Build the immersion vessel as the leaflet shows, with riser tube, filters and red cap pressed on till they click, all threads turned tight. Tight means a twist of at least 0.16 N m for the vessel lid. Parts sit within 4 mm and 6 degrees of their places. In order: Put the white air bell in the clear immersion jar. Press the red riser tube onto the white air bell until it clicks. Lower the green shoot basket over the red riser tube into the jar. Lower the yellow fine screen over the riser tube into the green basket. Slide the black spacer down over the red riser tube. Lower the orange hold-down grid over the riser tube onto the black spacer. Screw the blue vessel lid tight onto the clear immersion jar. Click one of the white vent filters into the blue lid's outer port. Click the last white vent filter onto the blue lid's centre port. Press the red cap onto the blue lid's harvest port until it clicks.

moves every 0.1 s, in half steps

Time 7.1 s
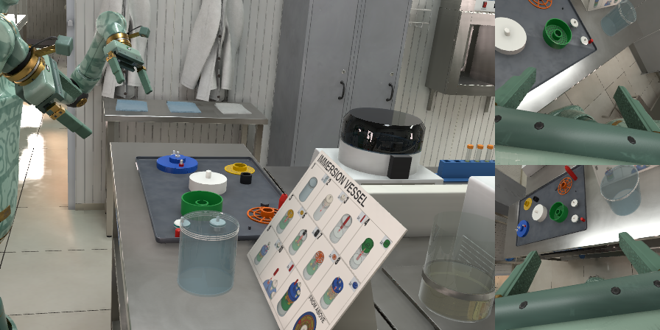C518 R428571523552565555538540417110e382598460 L428585659545567441450464421110e369606717

hold
B501500499
B505499496
R500500500 L500500500 B510498492
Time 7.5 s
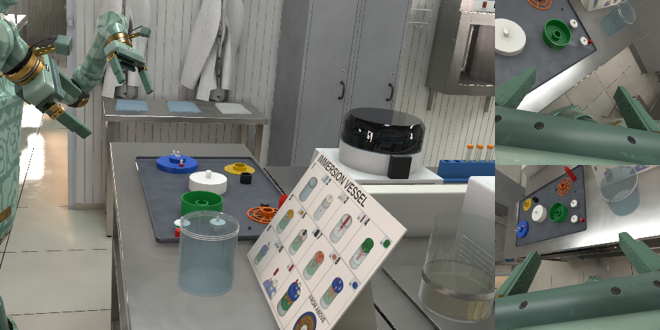C518 R429570522553565554537540416110e382598459 L430585659544567440449464422110e370606717

L502500499 B515497488
B519496484
B523495481
B525495479
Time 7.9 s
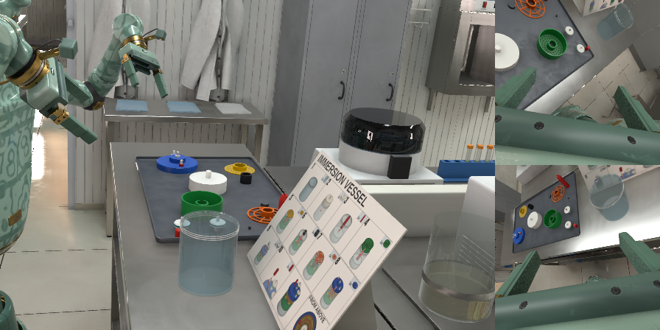C518 R434571514555565552533540414110e384598455 L442585651541567438445464424110e384606712

B527494477
B529494476
B529494476
B528494476
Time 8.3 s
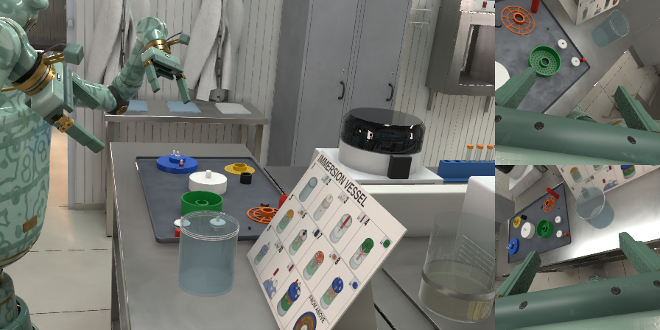C518 R441571503559565548527540412110e386598448 L458585639537567436440464428110e404606705

B526494478
B524495480
B521496483
B517497486
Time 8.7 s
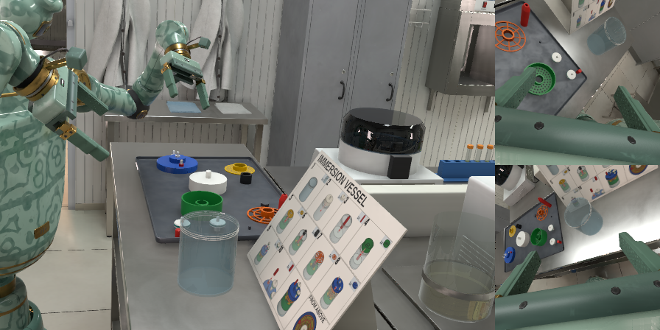C518 R445571494561565544522540411110e388598441 L470585628533567434436464432110e421606696

B512498490
B507498494
hold
hold
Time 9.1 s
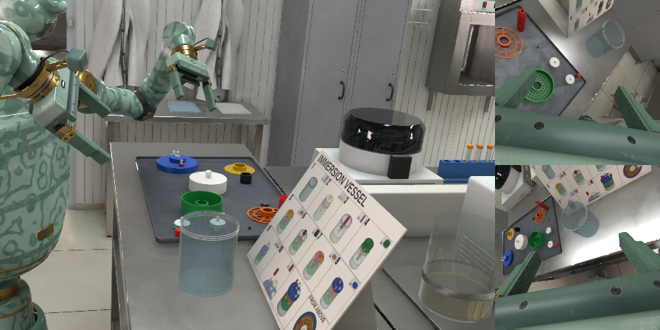C518 R446571491562565544520540411110e388598439 L473585625532567433435464433110e427606693

hold
hold
hold
hold
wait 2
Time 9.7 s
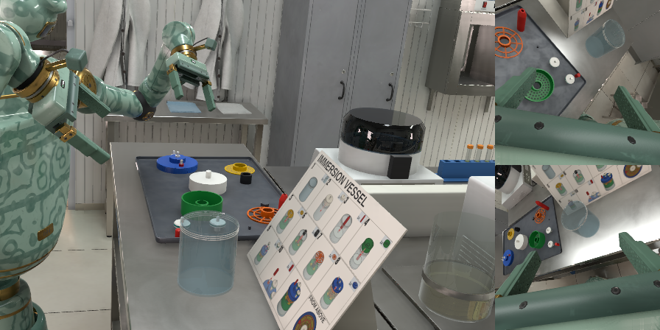C518 R446571491562565544520540411110e388598439 L473585625532567433435464433110e427606693

E511503
E531510
E549515
E551516
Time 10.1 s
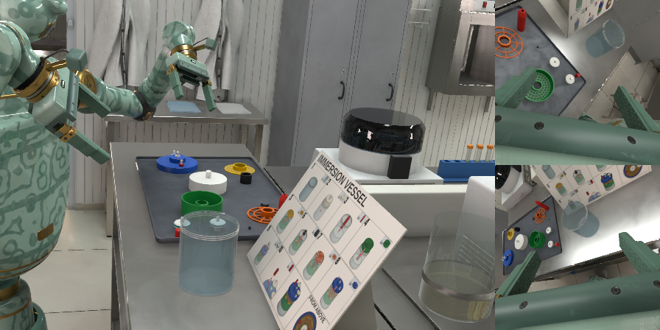C518 R446571491562565544520540411110e388598439 L473585625532567433435464433110e427606693

E536511
hold
hold
hold
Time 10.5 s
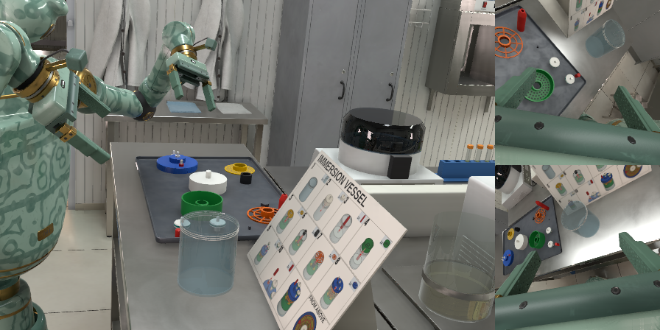C518 R446571491562565544520540411110e388598439 L473585625532567433435464433110e427606693

hold
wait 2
L517508513504510499460
L538518527509522498460
L552524537511530497460
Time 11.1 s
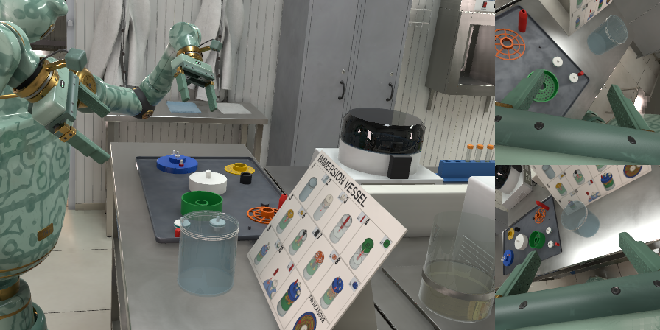C518 R446571491562565544520540411110e388598439 L477586628527569433430466437074e426604695

L558528545513532497466
L557536556516530496500
L552544565519526493500
L538556573519516491500
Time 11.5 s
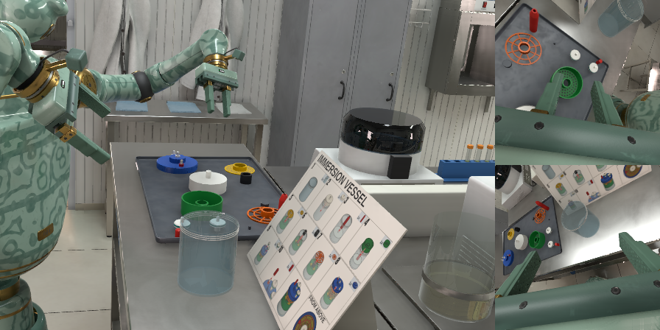C518 R446571491562565544520540411110e388598439 L489594639515576436417475451040e425591698

L519564580522504489500
L494568579521490491500
L476568578519480493500
L468568570518470495500
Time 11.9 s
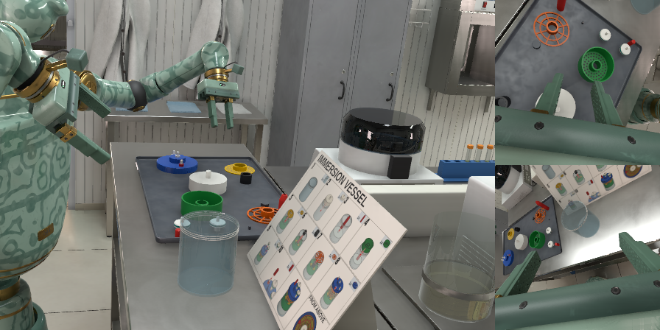C518 R446571491562565544520540411110e388598439 L490608655522582448417487445040e419603698

L470568562518466495500
L476566547518466497500
L483564539515464498500e454556485
L489558526513464499500e465548484
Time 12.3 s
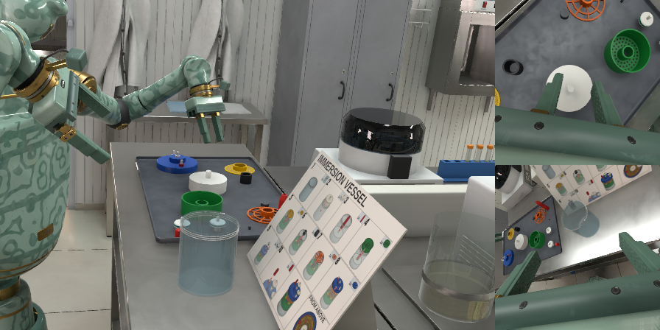C518 R446571491562565544520540411110e388598439 L485623666535587464433497426040e407617696

L494550515510468501500e473538484
L498528508506482500500
L499508502
L498500499
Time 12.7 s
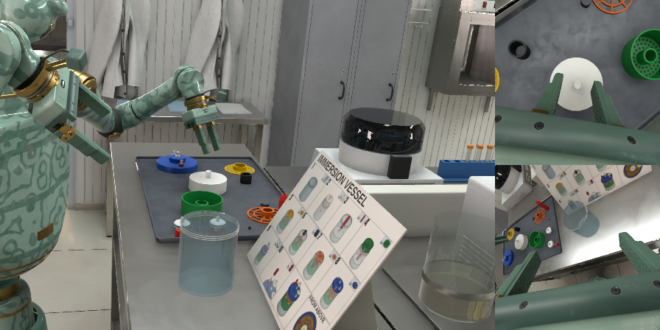C518 R446571491562565544520540411110e388598439 L484630668540588474445500417040e403622694

hold
L500502500501498502500
L498512499507498512500e506472514
L496522499515500521500e514448525
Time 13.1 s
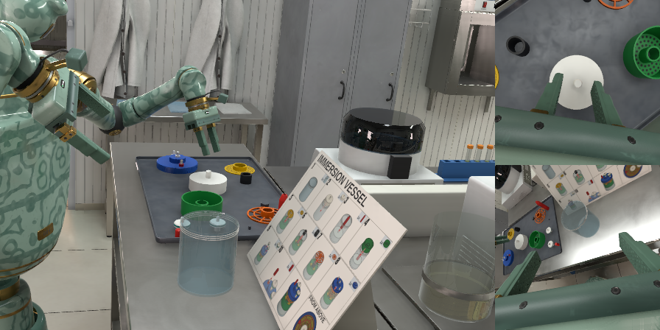C518 R446571491562565544520540411110e388598439 L484631668535591478445500416040e404620695

L497526497518502526500e522442525
L497526497517502528500
L495526496517500528500
L494526498518500526500
